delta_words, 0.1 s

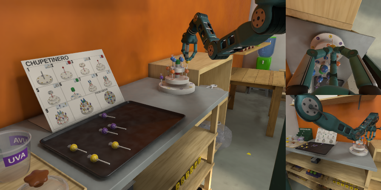R 279 237 1375, -1 100 3, 58 3 -81, 5, tips 0 -12 152, 8 5 152, -10 6 152. Base. Camera 1237, 0 33 94, 100 1 0

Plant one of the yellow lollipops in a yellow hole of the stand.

R left 36 up 23 away 23 tipaway 3 ccw 2 tipleft 1 close 5t500503498i495498497m505498498
